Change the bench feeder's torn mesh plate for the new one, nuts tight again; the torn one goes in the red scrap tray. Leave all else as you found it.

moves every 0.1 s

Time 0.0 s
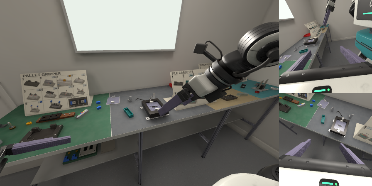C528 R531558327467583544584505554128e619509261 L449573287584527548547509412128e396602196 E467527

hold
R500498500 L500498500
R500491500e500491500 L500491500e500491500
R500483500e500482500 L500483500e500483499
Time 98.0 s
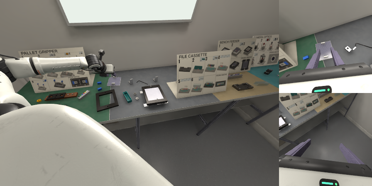C545 R602552234530583547580505440128e572502128 L443609404502573568600498499046e386540311 E536545

L496531494500492502500
L498520498
L500508500500500500500
L500502500
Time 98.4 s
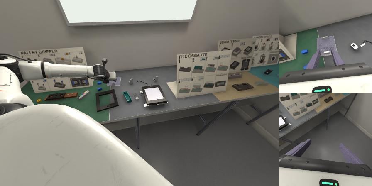C545 R602552234530583547580505440128e572502128 L442618402496573568600500506046e389541314 E536545

hold
hold
L501504504
L502509507
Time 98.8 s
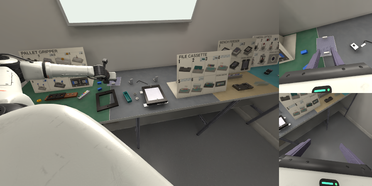C545 R602552234530583547580505440128e572502128 L442619404496573568600500506046e389542315 E536545

L502513506
L502514504
L501514502
L500511500
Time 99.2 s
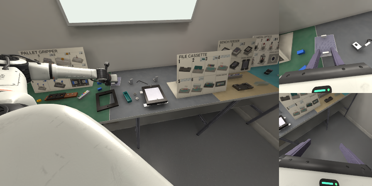C545 R602552234530583547580505440128e572502128 L443625405496573568600500506046e392543317 E536545

L500507500
L500502500
hold
L500499500500500500460
L500500500500500500460
L500500500500500500460
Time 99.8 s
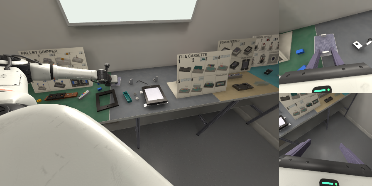C545 R602552234530583547580505440128e572502128 L443626405496573568600500506046e392544318 E536545

hold
L500500500500500500460
hold
hold
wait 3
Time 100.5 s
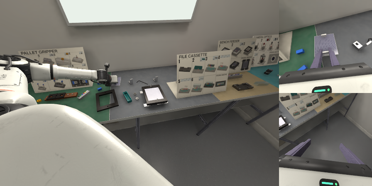C545 R602552234530583547580505440128e572502128 L443626405496573568600500506027e392544318 E536545

L500494500
L500488500
L500481500
L500477500
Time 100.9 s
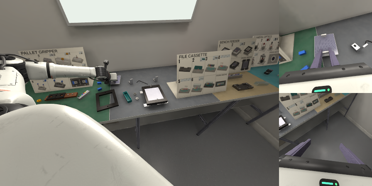C545 R602552234530583547580505440128e572502128 L443620405496573568600500506027e391543316 E536545

L500480500
L500486500
L500493500
hold
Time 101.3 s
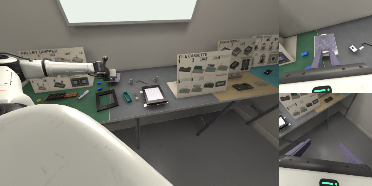C545 R602552234530583547580505440128e572502128 L443615405496573568600500506027e390541315 E536545

hold
hold
L501489500
L504478498
L515472491
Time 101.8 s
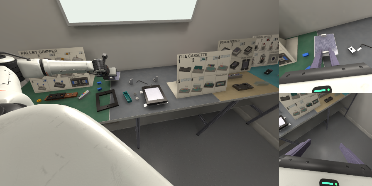C545 R602552234530583547580505440128e572502128 L444610404496573568600500505027e389541314 E536545

L527471484501499500500
L539481479501498500500
L545494475500497500500e523501523
L547500474e529500526
